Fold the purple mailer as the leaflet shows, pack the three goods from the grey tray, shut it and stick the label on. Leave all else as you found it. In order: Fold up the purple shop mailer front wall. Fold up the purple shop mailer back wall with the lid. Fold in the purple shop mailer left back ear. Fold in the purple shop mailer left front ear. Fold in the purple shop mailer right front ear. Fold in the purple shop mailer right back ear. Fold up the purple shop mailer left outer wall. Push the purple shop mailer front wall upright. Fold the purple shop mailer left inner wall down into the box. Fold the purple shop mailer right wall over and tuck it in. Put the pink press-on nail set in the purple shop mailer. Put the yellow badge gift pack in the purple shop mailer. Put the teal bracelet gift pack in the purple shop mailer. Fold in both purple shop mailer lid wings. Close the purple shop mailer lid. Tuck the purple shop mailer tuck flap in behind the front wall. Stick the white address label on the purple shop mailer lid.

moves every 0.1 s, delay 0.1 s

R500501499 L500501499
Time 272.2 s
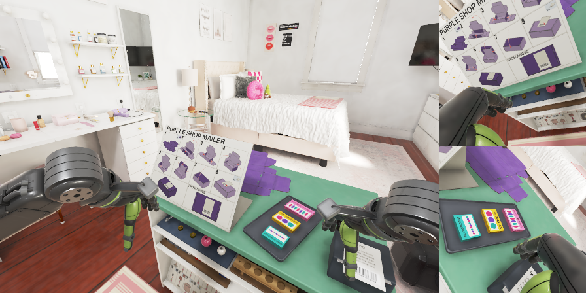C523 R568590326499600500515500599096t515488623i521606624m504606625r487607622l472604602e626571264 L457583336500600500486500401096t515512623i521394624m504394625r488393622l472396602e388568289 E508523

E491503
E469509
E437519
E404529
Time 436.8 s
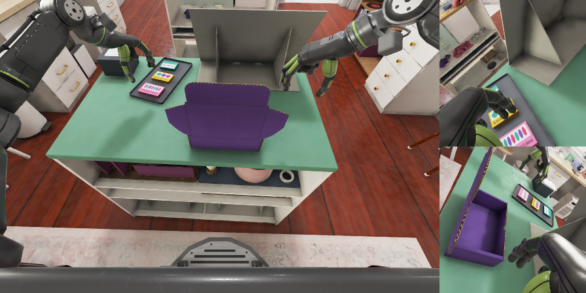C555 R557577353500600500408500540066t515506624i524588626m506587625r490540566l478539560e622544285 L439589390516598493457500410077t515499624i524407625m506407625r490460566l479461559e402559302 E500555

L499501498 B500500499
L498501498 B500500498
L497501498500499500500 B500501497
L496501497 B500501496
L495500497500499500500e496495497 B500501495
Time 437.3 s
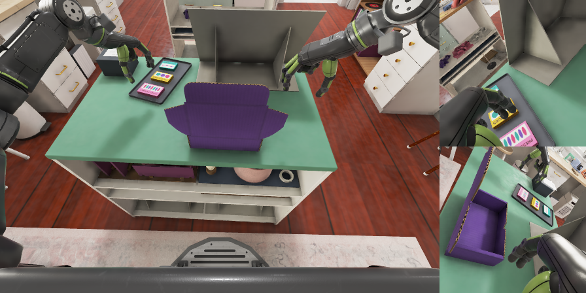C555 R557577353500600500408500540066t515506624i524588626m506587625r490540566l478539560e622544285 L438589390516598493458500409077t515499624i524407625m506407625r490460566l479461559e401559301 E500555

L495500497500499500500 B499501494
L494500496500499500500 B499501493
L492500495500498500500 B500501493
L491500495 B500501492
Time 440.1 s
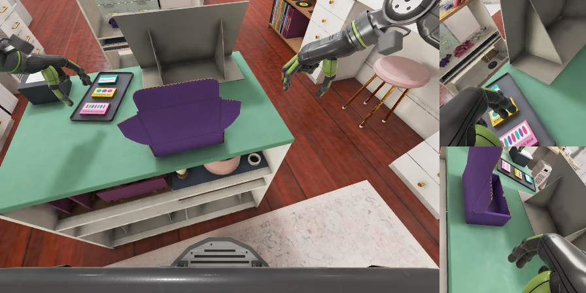C555 R557577353500600500408500540066t515506624i524588626m506587625r490540566l478539560e622544285 L396589364518598498489500401077t515499624i524407625m506407625r490460566l479461559e375556267 E500555

L482502482500495500500 B499505475
L482500481500495500500 B499505475
L483500481500495500500 B499504475
L483501480500495500500 B498504475
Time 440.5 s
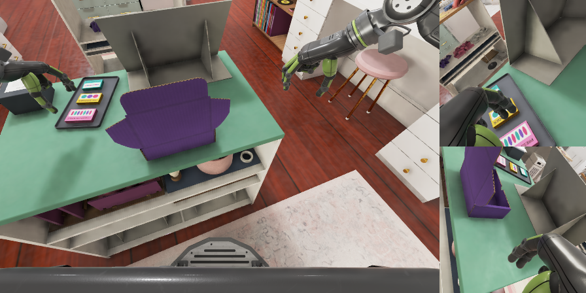C555 R557576353500600500408500540066t515506624i524588626m506587625r490540566l478539560e622544285 L388588356518598500497501400077t515499624i524407625m506407625r490460566l479461559e372554258 E500555

L484500480500495500500 B498504475
L484500479500495500500 B499505475
L484500479499495500500 B499505475
L484501480499495500500 B499504475
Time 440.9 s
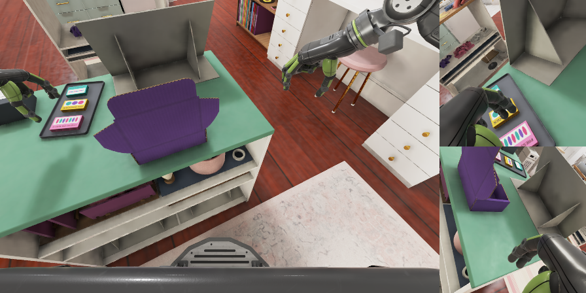C555 R557576353500600500408500540066t515506624i524588626m506587625r490540566l478539560e622544285 L380588347517598502506501400077t515499624i524407625m506407625r490460566l479461559e369550247 E500555

L485501479500495500500 B499504475
L486500478500495500500 B498504475
L486500478500495500500 B498504475
L487500478500496500500 B499505476
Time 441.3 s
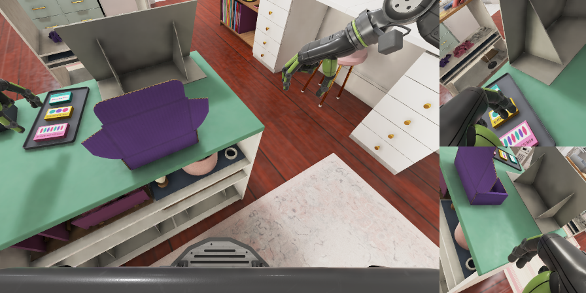C555 R557576353500600500408500540066t515506624i524588626m506587625r490540566l478539560e622544285 L374589339517598502513500401077t515499624i524407625m506407625r490460566l479461559e369548239 E500555

L487500478500496500500 B499505476
L487501479500495500500 B499504476
L488501479500495500500 B499504476
L489500479500495500500 B499504477
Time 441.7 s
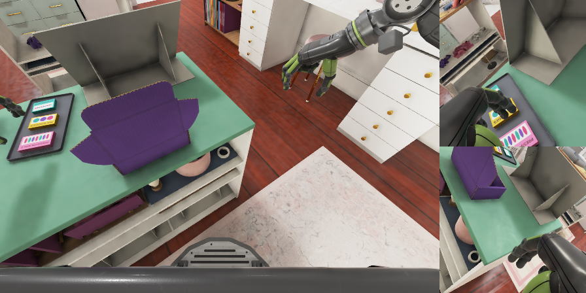C555 R557576353500600500408500540066t515506624i524588626m506587625r490540566l478539560e622544286 L368589330517598504519500402077t515499624i524407625m506407625r490460566l479461559e370544229 E500555

L489500479500496500500 B498504477
L489500479500496500500 B498504477
L490500479500496500500 B499504478
L491501480500495500500 B499504479
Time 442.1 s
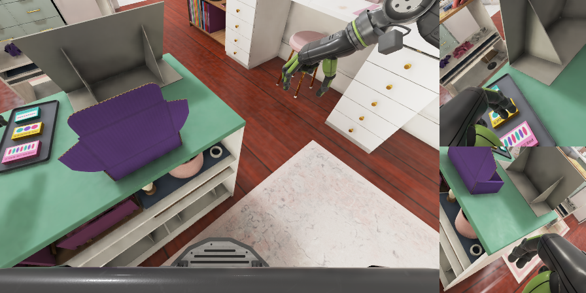C555 R557576353500600500408500540066t515506624i524588626m506587625r490540566l478539560e622544286 L363588321517598505526501403077t515499624i524407625m506407625r490460566l479461559e372540221 E500555

L492501481500495500500 B499504479
L493501480499496500500 B499503479
L493500481499497500500 B499503480
L493500482500497500500 B499503481
